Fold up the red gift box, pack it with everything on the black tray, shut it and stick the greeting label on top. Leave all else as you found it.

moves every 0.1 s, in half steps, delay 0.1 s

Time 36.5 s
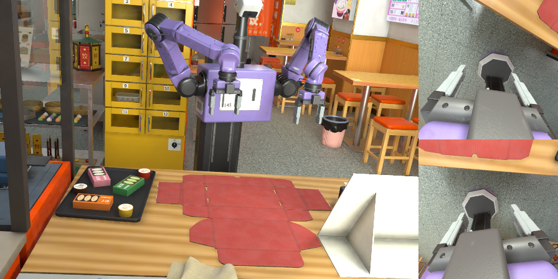C519 R522606654500600500405500469094e451534696 L608615674500600500405500469094e622527750

hold
B504500496
B516500486
B531499471
B545498458
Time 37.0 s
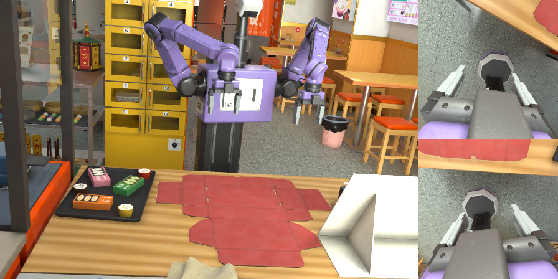C519 R520606650500600499404500472094e451534693 L607614666500600499404500473094e623527740

R499506488 L499506488 B554498450
L497502492 B559497447
B559497446
B555497451
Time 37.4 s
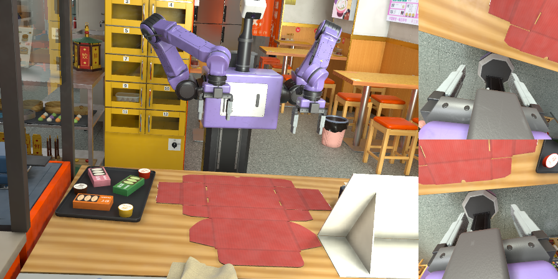C519 R509607629500600500401500488094e447534684 L597615631500600500401500488094e625527704

B545498460
R500498504 B532499471
B516500486
L503496510
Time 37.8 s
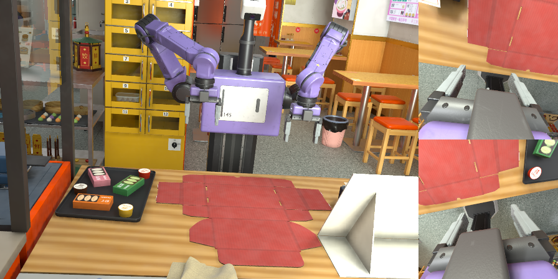C519 R501607617500600501400500496094e444534678 L589615612500600501400500496094e623527682

hold
R502498504 L503498506
hold
hold
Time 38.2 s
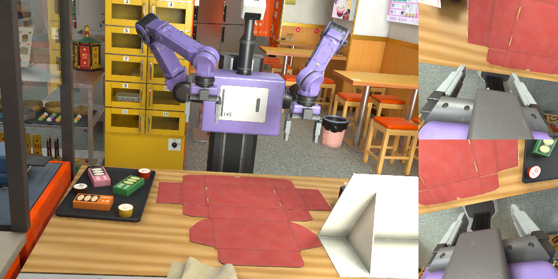C519 R501606618500600500400500496094e445534678 L590615613500600500400500496094e624527683

hold
hold
hold
hold
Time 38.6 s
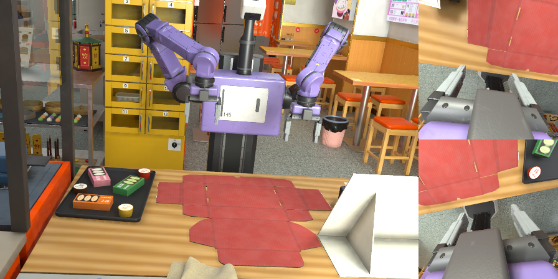C519 R501606618500600500400500496094e445534678 L590615613500600500400500496094e624527682

hold
R511520467500498500500e498518454 L497510468
R520540434e501536412 L497520438500498500500
R528558403e517542388 L494528410500496500500
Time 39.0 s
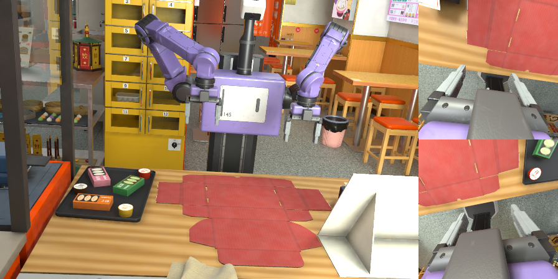C519 R502609615500600500400500495094e445536672 L589616610500600500400500496094e622528678

R529566391500498500500e535538395 L496532400
R531564395500496500500e548534406 L494532402500496500500
R532558405e558528421 L495528412
R522540434498496498500e544518448 L497518438498498500500
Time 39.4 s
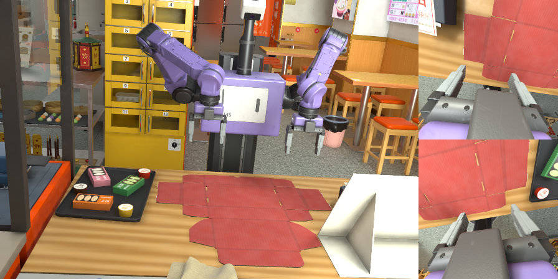C519 R508619597499600501400499494094e452542655 L588621593500600501400500494094e618533664

hold
hold
hold
hold
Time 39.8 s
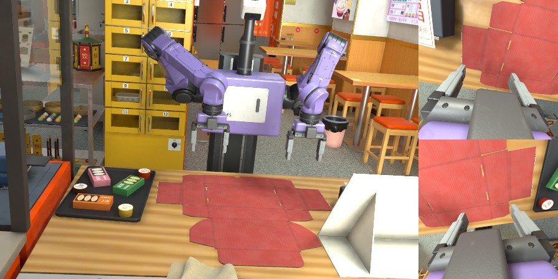C519 R509622592500600500400500493094e455543652 L588622589500600500400500493094e617535661

R502500500
hold
hold
R502500500
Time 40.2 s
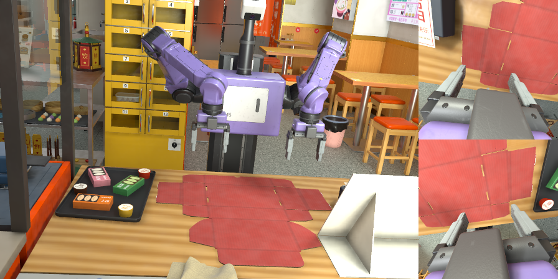C519 R509622592500600500400500493094e455543652 L588622589500600500400500493094e617535661

L500498500
L500500498
hold
hold
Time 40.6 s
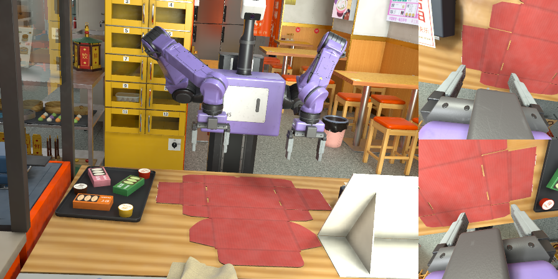C519 R509622592500600500400500493094e455543652 L588622588500600500400500493094e617535661

hold
R513530493 L508528475500500500460
R527560486 L518558448500500500460
R538588479 L524582428500500500460
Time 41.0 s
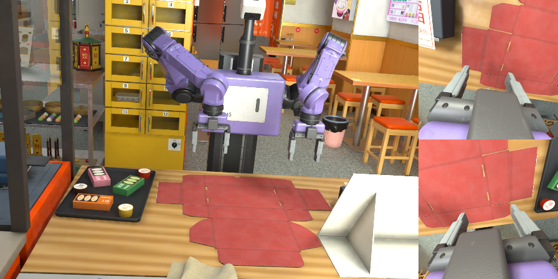C519 R511626591500600500400500493094e457544649 L589626585500600500400500493054e616538657

R542594476e542536450 L527590419500500500460
R542594478500502500500e542540450 L527590421500500500461
R540590481e542544450 L528588423498500500500
R540590481e546546452 L526586424
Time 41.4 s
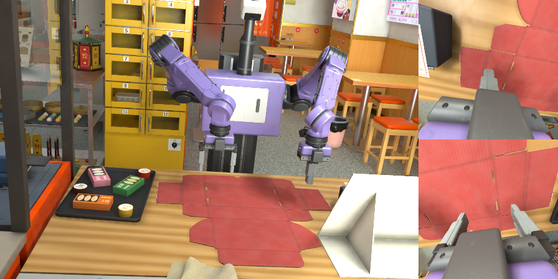C519 R518642587500600501400500494094e465551641 L594641572500600501400500493000e615550644

R540590481e546548456 L524586426
R533580483e537544465 L517582440
R521564488e528536474 L507572463
R510548495e517526483 L500548482
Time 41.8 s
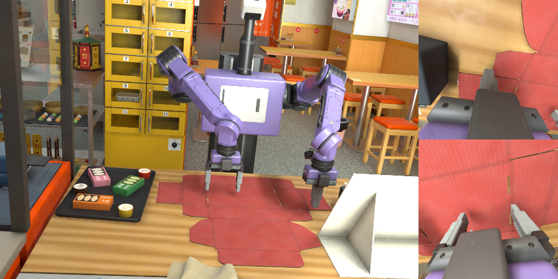C519 R524656584500600501400500494094e472558634 L597655561500600501400500493000e613564635

R504536500e509518489
R500522500e503512494
hold
hold
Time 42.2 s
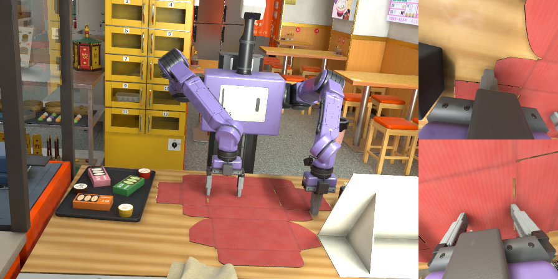C519 R524658584500600500400500494094e473560633 L597658561500600500400500493000e613567634

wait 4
L500504496
R500522500 L499504494
hold
hold
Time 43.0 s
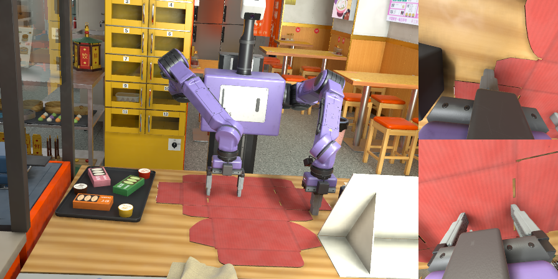C519 R524658584500600500400500494094e472560633 L597658561500600500400500493000e613567634

hold
L498508496
L494512495
L490512495
L488508495
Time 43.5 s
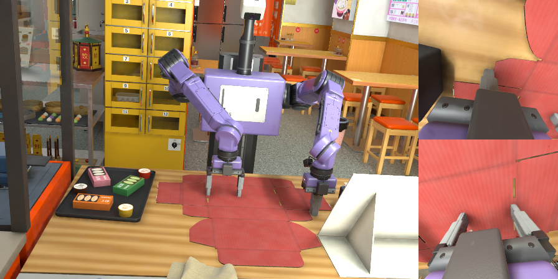C519 R524658584500600500400500494094e473560633 L596659560500600500400500493000e612568634

hold
L488502495
L488492497
L488480495
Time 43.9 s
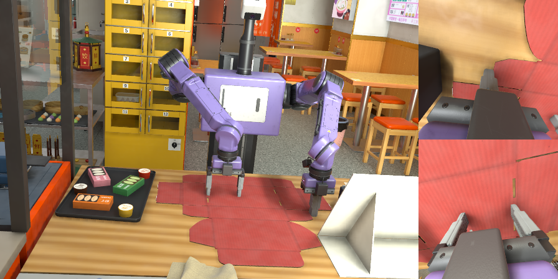C519 R524658584500600500400500494094e472560633 L596659560501600500400501493000e611568634

L482462496
L474450496
L463444495
L453448494
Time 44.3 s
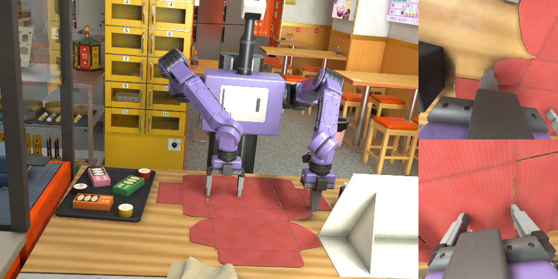C519 R524658584500600500400500494094e472560633 L595651560501600500400501493000e610564635

L441456493
L429468492
L417484491
L409502492
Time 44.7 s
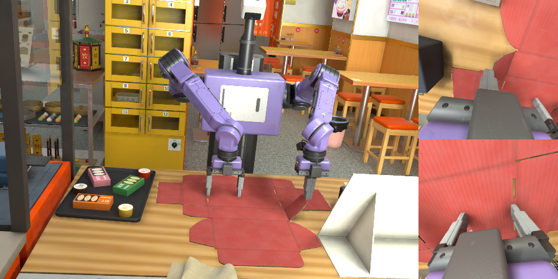C519 R524658584500600499400500494094e472560633 L586642560501600500400501493000e605562636

L409526492
L415550491
L429568490
L443562491
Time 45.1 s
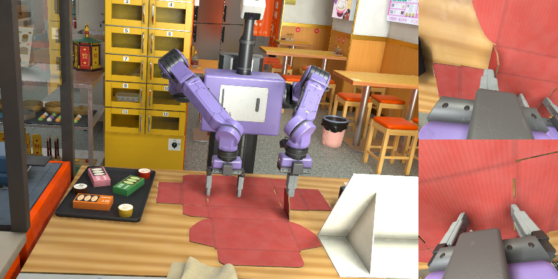C519 R524658584500600500400500494094e472560633 L572645559501600500400501493000e597567634

L457570494
R500522500 L469570495
L484552495
L496522496
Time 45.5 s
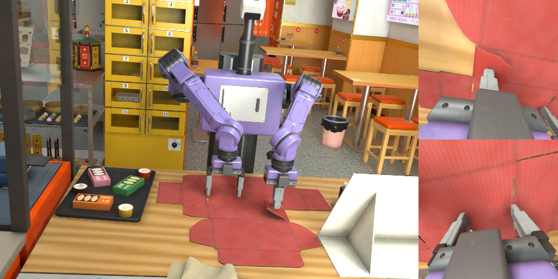C519 R524658584500600500400500494094e473560633 L564656558500600500400500493000e592575632

R500522500 L520482500
L545456512e541444513
L562452543e561408529
L563468581
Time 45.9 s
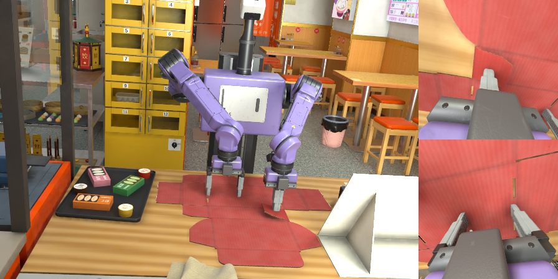C519 R524658584500600500400500494094e473560633 L568652560500600499400500493000e598567634

L557492610
L556504622
L555510626
L555512628
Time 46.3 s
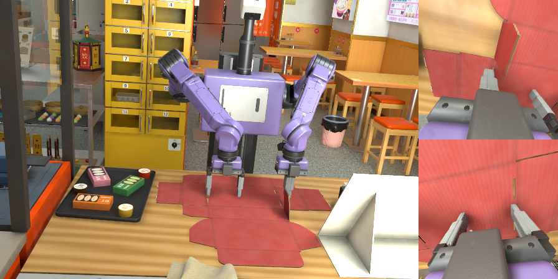C519 R524658584500600500400500494094e473560633 L578650578500600499400500493000e607549644

L553514628e546436566
L553514628
L553514626
L551516622
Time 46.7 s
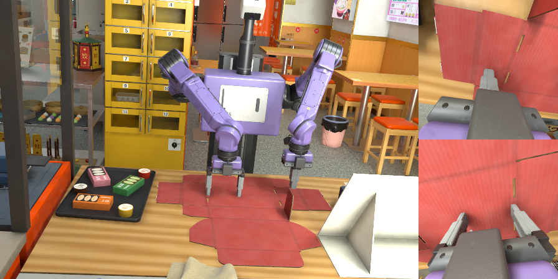C519 R524658584500600500400500494094e473560633 L587652600500600499400500493000e614538656

L538530595
L524542564
L511538531
hold
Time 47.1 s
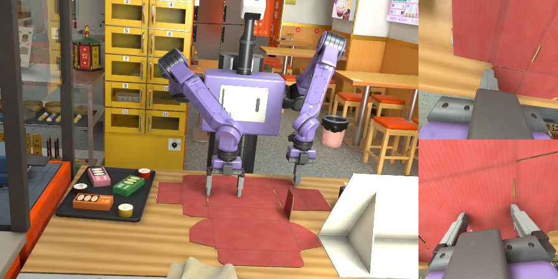C519 R524658584500600500400500494094e473560633 L593657616500600499400500493000e615535660

hold
hold
hold
L496504496
L494506495
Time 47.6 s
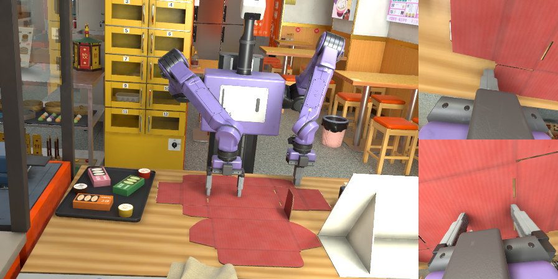C519 R524658584500600500400500494094e473560633 L593658617500600500400500493000e615535660

L490506495
L488504495
hold
L488500495
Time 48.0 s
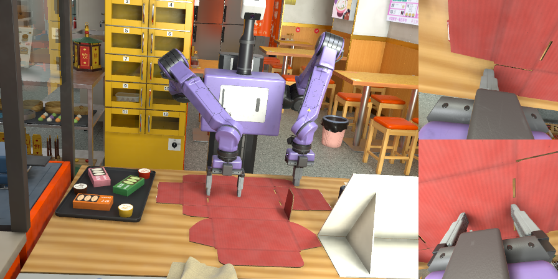C519 R524658584500600500400500494094e472560633 L593659617501600500400501494000e614535660

L488490495
L488478495
L483460493
L475450494
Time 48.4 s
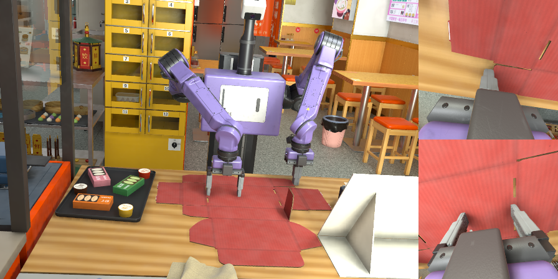C519 R524658584500600500400500493094e472560633 L592656617501600500400501493000e614534662

L465446493
L457448492
L443456491e495490516
L431464490
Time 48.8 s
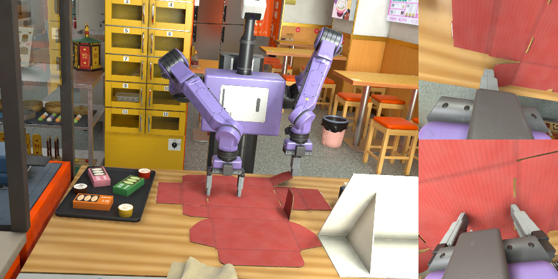C519 R524658584500600500400500493094e472560633 L588646617501600500400501493000e613531667

L417480489
L411500488
L409524488
L419540487
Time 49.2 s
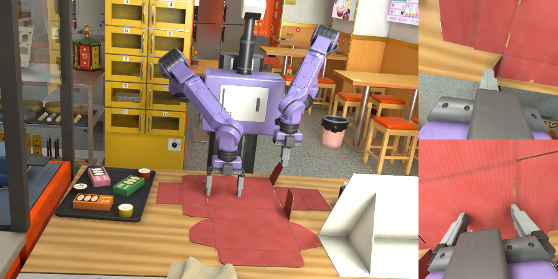C519 R524658584500600499400500493094e473560633 L575642616501600500400501493000e607531665

L431546492
L445560495
L457570496
L469568495
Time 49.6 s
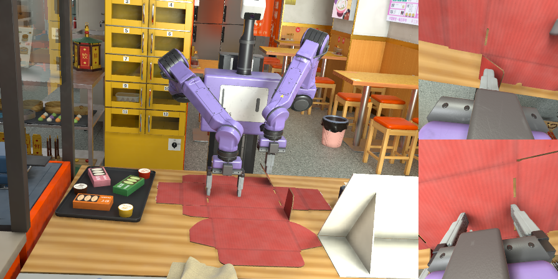C519 R524658584500600500400500493094e473560633 L563650615501600500400501493000e597535659

L482548496
L496522496
L520482494
L539456489
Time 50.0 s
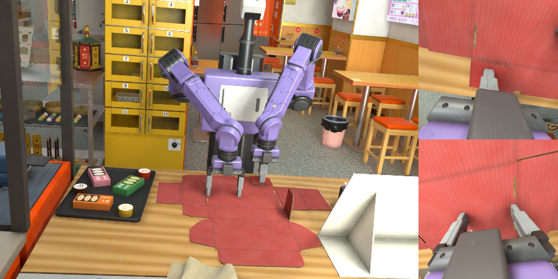C519 R524658584500600500400500493094e473560633 L560657615500600500400500493000e595537657

L546448456
L544462424
L548484404e541528464
L564502406
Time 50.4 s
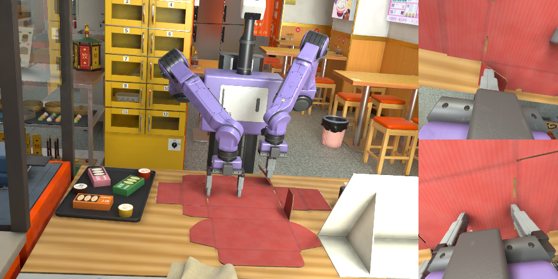C519 R524658584500600500400500493094e473560633 L567649608500600500400500493000e602537656

L588512430
L610516452
L622516468
L624516473
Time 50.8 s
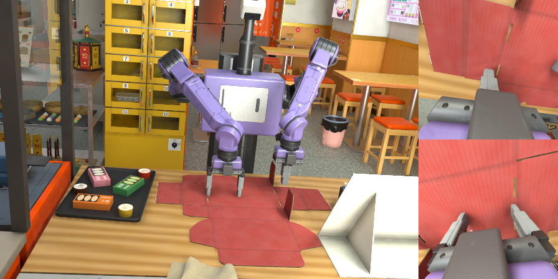C519 R524658584500600500400500493094e472560633 L583650596500600500400500494000e612541653

L624518473
L624518473e572522500
L626518473
L618518476
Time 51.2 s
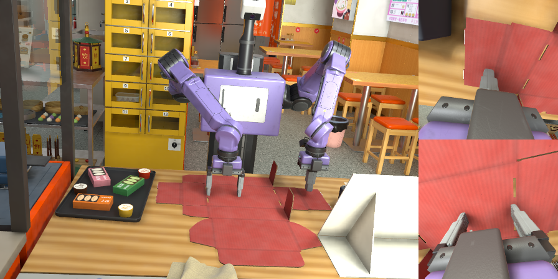C519 R524658584500600500400500493094e473560633 L604653592500600500400500493000e625544653

L585514483
hold
hold
hold
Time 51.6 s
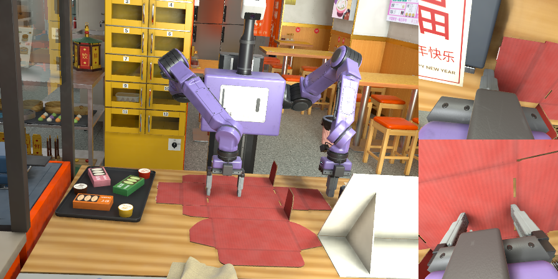C519 R524658584500600500400500493094e473560633 L617655590500600500400500494000e630546653

L500502496
hold
L498510496
L496526496
L492532499
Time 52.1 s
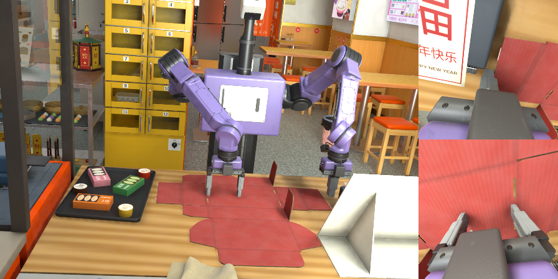C519 R524658584500600500400500493094e473560633 L617655590500600500400500493000e630547653

L492526497
L490516497
L490508497
L490502497
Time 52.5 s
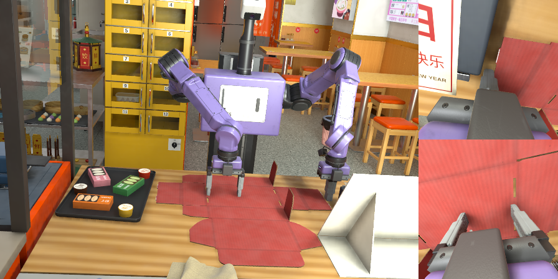C519 R524658584500600500400500493094e473560633 L616659590500600500400500493000e629548651

L492498497
L494492497
L492482497
L490474495502500500500
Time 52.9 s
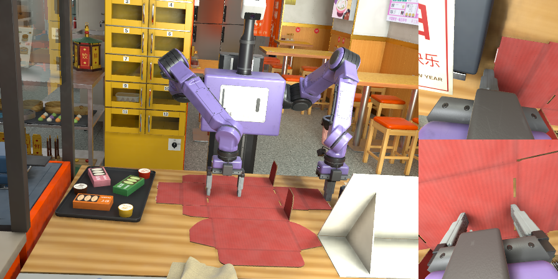C519 R524658584500600500400500493094e472560633 L615658590501600500400501493000e628547651

L488468495502500498500
L486464495502500496500
L484458495501500490500
L482458496501500488500
